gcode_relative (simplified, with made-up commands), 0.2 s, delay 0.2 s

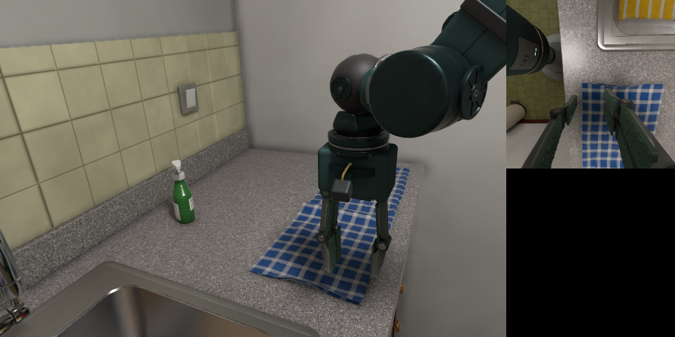R 425 10 71, 0 0 -100, 91 42 0, 61. Camera 89 419 454, 78 -50 -36, -56 -82 -8

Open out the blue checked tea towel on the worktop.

G91 G1 X2.3 Y1.8 Z-16.6 A0.0 B0.0 C0.0 S43.8
